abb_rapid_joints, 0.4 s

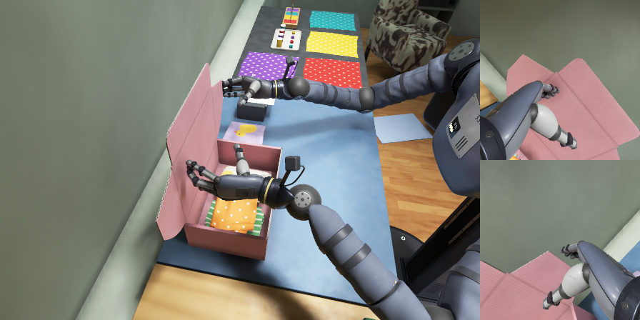R joints 38 22 -30 91 2 -31 121, 736 -116 1040, 64 77 -4, 77 -64 0, 96, tips 15 -12 123, 21 106 124, 4 106 125, -12 106 122, -28 103 103. L joints 51 50 -49 102 4 -31 150, 701 200 1092, 64 -77 -4, -77 -64 0, 96, tips 15 12 123, 21 -106 124, 4 -106 125, -12 -107 122, -28 -103 103. Torso joints 653. Base. Camera 551 648 1588, 14 -66 -73, -98 -19 -1
T_ROB_R: MoveAbsJ [38.5,21.7,-29.9,90.9,1.8,-31.0,121.3], vmax, fine, tool0;
T_ROB_R: g_MoveTo 96.0;
T_ROB_R: Set_thumb [15.1,-12.4,122.9];
T_ROB_R: Set_index [21.2,105.8,124.2];
T_ROB_R: Set_middle [4.0,106.1,125.2];
T_ROB_R: Set_ring [-12.5,106.5,121.6];
T_ROB_R: Set_little [-27.5,103.0,103.0];
T_ROB_L: MoveAbsJ [50.9,49.6,-49.1,101.8,3.9,-31.2,149.6], vmax, fine, tool0;
T_ROB_L: g_MoveTo 96.0;
T_ROB_L: Set_thumb [14.9,12.1,122.9];
T_ROB_L: Set_index [21.1,-105.7,124.2];
T_ROB_L: Set_middle [3.7,-106.0,124.8];
T_ROB_L: Set_ring [-12.0,-106.7,121.9];
T_ROB_L: Set_little [-27.6,-103.4,102.8];
Set_torso [653.0];
Set_base [0.0,0.0,0.0];

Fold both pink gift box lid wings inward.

T_ROB_R: MoveAbsJ [38.0,18.4,-29.9,91.7,-1.5,-33.0,121.6], vmax, fine, tool0;
T_ROB_R: g_MoveTo 95.6;
T_ROB_R: Set_thumb [15.2,-11.5,122.8];
T_ROB_R: Set_index [21.1,105.5,124.8];
T_ROB_R: Set_middle [4.1,106.3,125.2];
T_ROB_R: Set_ring [-12.4,106.0,122.1];
T_ROB_R: Set_little [-27.8,104.9,102.4];
T_ROB_L: MoveAbsJ [51.1,49.0,-49.0,101.1,3.6,-31.6,149.6], vmax, fine, tool0;
T_ROB_L: Set_thumb [15.0,12.3,122.8];
T_ROB_L: Set_index [21.1,-105.9,123.8];
T_ROB_L: Set_middle [3.8,-106.2,124.6];
T_ROB_L: Set_ring [-12.0,-106.9,121.9];
T_ROB_L: Set_little [-27.9,-104.7,101.8];
Set_base [0.2,0.0,0.0];
